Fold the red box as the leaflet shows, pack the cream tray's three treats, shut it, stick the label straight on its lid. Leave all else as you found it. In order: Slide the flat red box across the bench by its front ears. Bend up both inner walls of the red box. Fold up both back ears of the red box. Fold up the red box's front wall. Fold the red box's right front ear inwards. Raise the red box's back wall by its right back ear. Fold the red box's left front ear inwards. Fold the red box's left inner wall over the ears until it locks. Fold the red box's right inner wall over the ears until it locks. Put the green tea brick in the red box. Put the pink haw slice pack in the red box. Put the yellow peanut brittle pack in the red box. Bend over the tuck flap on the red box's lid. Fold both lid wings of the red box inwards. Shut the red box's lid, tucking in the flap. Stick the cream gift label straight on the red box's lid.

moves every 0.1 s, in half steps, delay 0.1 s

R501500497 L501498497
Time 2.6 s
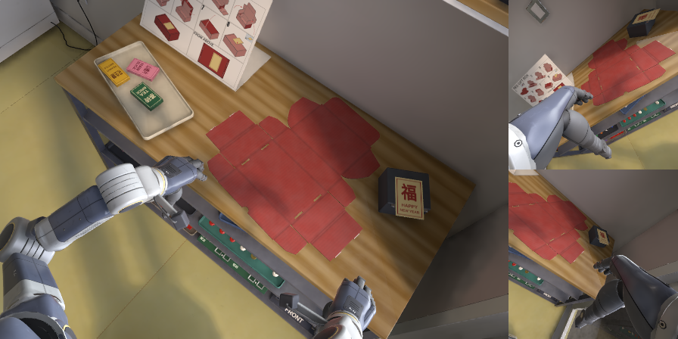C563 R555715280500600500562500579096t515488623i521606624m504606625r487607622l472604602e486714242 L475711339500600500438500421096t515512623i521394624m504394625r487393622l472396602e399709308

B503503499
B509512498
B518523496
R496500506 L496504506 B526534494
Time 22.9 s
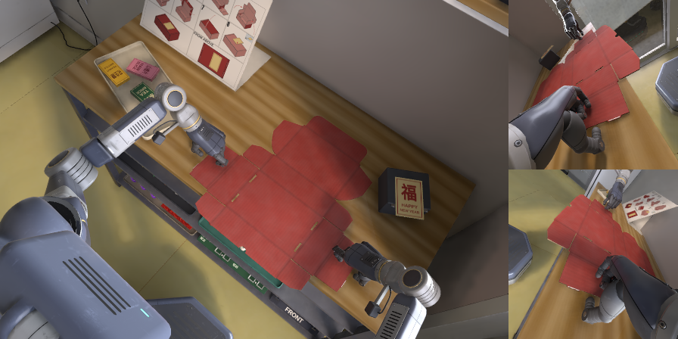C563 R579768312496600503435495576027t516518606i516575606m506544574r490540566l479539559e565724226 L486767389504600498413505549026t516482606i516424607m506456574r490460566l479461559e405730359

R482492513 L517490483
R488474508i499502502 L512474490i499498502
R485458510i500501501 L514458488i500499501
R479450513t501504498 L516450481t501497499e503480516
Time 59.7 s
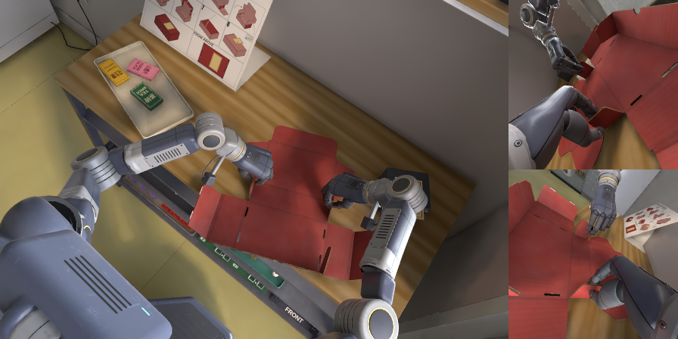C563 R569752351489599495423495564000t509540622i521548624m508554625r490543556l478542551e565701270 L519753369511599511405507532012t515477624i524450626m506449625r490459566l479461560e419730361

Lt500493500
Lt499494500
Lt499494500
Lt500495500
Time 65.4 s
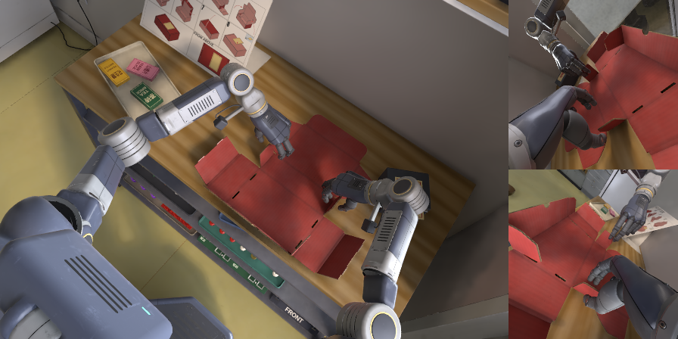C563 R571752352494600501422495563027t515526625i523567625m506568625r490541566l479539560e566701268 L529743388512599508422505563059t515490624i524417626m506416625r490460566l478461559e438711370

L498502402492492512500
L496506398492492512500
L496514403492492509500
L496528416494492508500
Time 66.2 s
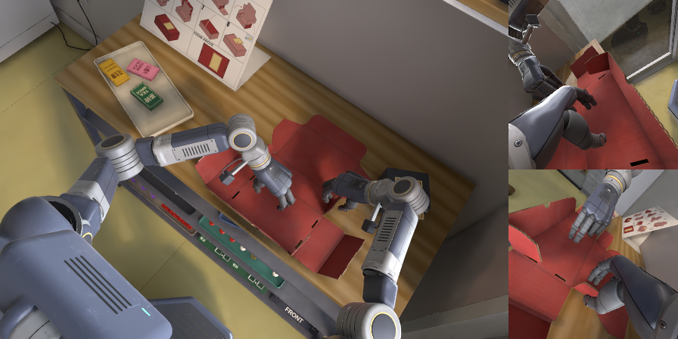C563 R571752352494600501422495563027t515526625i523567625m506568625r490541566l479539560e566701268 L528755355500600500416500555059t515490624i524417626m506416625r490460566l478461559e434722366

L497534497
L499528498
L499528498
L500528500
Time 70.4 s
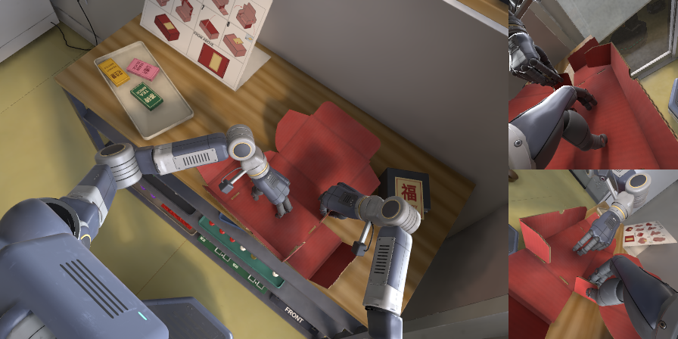C563 R566750344505599516419495558000t515540625i524553626m505551623r491541558l479540553e571706252 L528762354501600500417501555060t516493624i525416625m507419625r490459562l478460556e433727363

R490506495i495483493m501494498r499501498l500501498
Lr500500501l500500501
hold
Lt498496501
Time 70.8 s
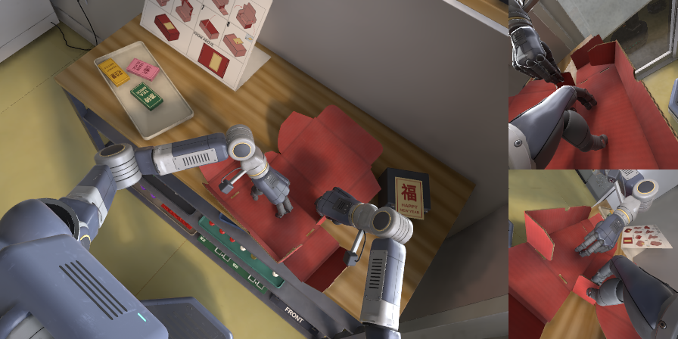C563 R564750343508598520419495558000t514541624i517554626m506552624r490542556l478541551e572709246 L528763354500600500416501555061t517493624i525416625m507417624r490459564l479461558e433727363

hold
R497506500502498499500 Lr500500501
R495508497509498492500i502482492m499493496r500501500e502506477 L495542504503500503500
R492510494518500484500 L495542504504500505500
R490512488523500480500
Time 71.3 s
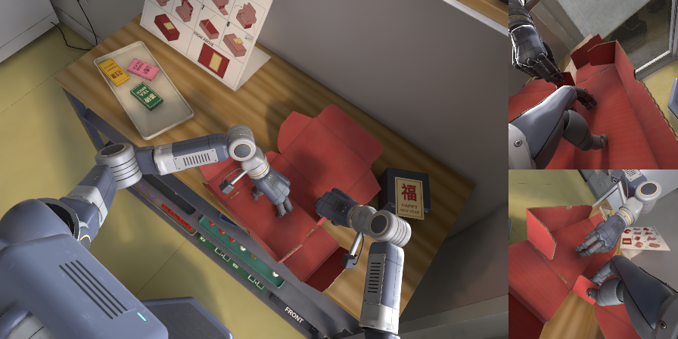C563 R564750343513596526418496557000t515540625i523554626m506552624r490542556l478541551e572709244 L528762354500600500416500555061t517493624i525416625m507418624r490459565l479460558e433726363

R488518486523498480500t501527488i494485494m499494497 Lt498495500m500499501
R487520488521498482500t500528487m500496498 Lt498494500i499502501m500500501r500500499
R487524488518498482500 Lr500500498l500500499
R488524489515498484500e485526461
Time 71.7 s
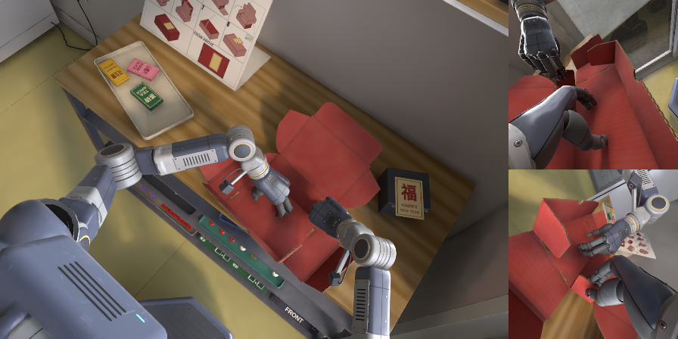C563 R562750340527587543418497557000t516539625i525553626m506551624r490543556l478541551e570715232 L528762354500600500416500555061t517493624i525416625m507418624r490459565l479460558e433727363

R490526488512498487500i495484493e486522465 Li499501501
R491526489509498489500 Lt499495501m500499501
R491526492506498492500t503527488i494485494m499492496
R496524498502498496500 Lt499496500r500500501
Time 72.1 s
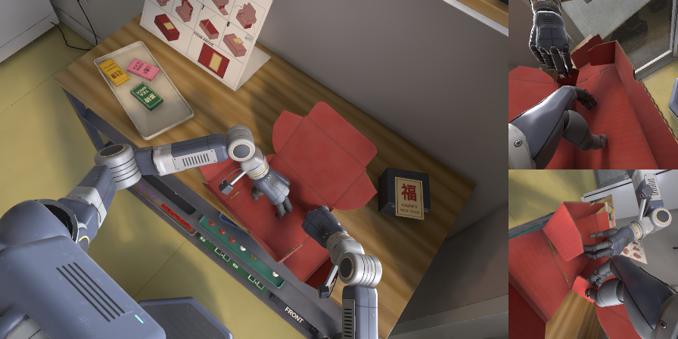C563 R560750337535578552418498557000t516538625i528551626m506550623r490543556l478541551e567720224 L528762354501600500416500555061t516493624i525416625m507418625r490459563l478461557e433727363

R500522503 Lt499494500m500500501
Lt499491500i499503500m500501500r500500499l500500499
Lr500500497l500500498
R504520505 Lt499492500i499502500
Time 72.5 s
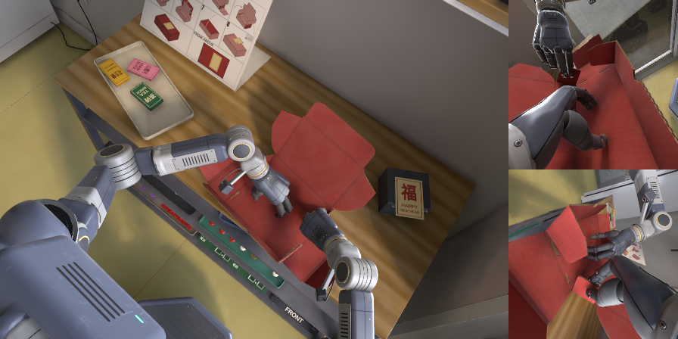C563 R559751337536577553418499557000t515539625i524552626m506550624r490543556l478541551e566721222 L528762354501600500416500555061t516493624i525416625m506417625r490459563l478460557e433727363

R503520503 Lt499493500
R499524498497500500500 Lt499494500m500500501r499500500
R492526494499502498500m499492495 Li499501501l501500501
R489528491499504498500 Lt499495500r500500502
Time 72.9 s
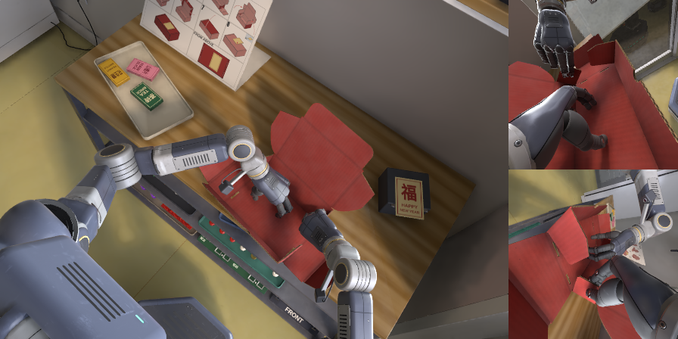C563 R559751336536576554418499557000t514539625i524552626m506551624r490543556l478541551e566722221 L528762354500600500416500555061t516493624i524416625m506418624r490459561l478461555e433727363

R491530492499504498500 Lm500499501
R492530491499504498500i496485493m499493496 Lr500500502l500500501
R492530491499504498500 Lt499496501l500500501
R493532492499504498500 Ll500500502
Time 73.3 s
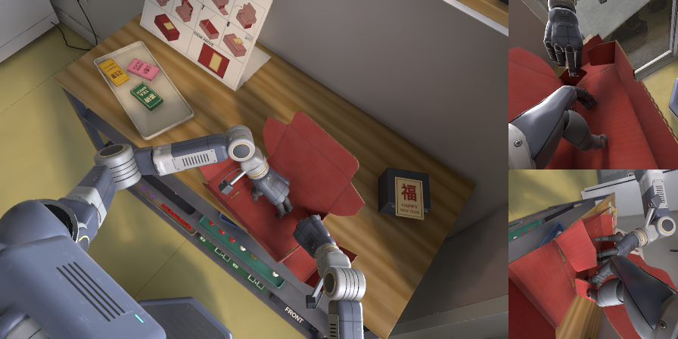C563 R556753333540574554420500560000t513540624i522553626m506551622r490543556l478541551e563725217 L528762354501600500416500555061t516493624i524416625m506417625r490459563l479461557e433727363

R493530495499504498500 Lr500500501
R501526502 L498532504504496505500t499495500
R511520509 L498524504504492505500t499492500i499502500m500501500l500500499
R517518514 L501522504501490504500t500490499i499503500m500502500r500500497l500500498
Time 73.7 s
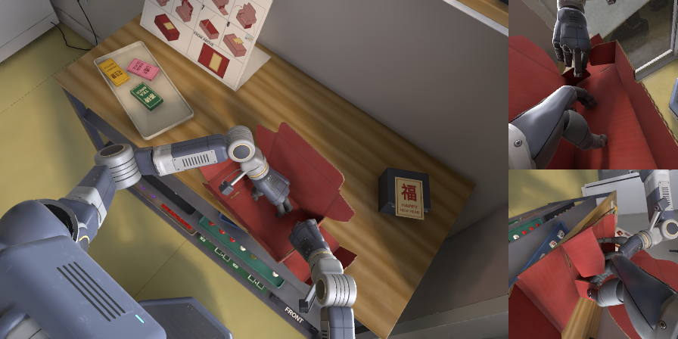C563 R555755332543572555421500562000t513540624i520553626m506552622r490543556l478541551e560728215 L528762354500600501415500553060t515492624i524416625m506417625r490459564l479461558e433727363

R520518517 L501522504501488504500t500492500
R519518516 L501522502503490503500t501494500i499503500m500501500l501499498e494500500
R518518511 L498522501503492503500t501497500r500499498e494500500
L498522501501494504500t501498500i500502500r500499500
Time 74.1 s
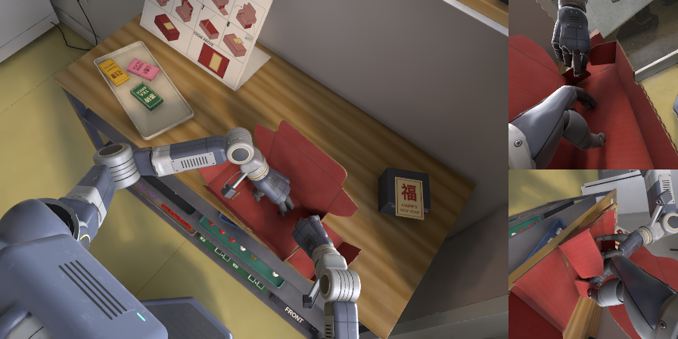C563 R557755335542572554421500562000t512540624i520553626m506552622r490543556l478541551e561727217 L529762354500600501412500547057t514489624i524416625m506418625r490459561l479460556e432727363

R510518505 Li500502501m500500501r500500501
Lt502499501m500499501l500501501
Li500501501r500501502l500501502
L496516501t502500500
